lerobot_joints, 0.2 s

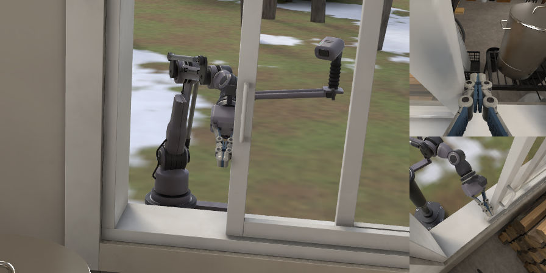R joints -23 16 81 -34 37 40, 640 184 1264, 86 0 -50, 0 -100 0, 0. Camera 2066 234 1738, -96 -6 -29, -8 99 6
{"j1.pos": -22.9, "j2.pos": 16.4, "j3.pos": 81.2, "j4.pos": -34.0, "j5.pos": 37.4, "j6.pos": 40.0, "grip.pos": 0}

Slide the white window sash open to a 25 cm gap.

{"j1.pos": -22.6, "j2.pos": 15.4, "j3.pos": 81.2, "j4.pos": -33.6, "j5.pos": 37.1, "j6.pos": 39.7, "grip.pos": 0}
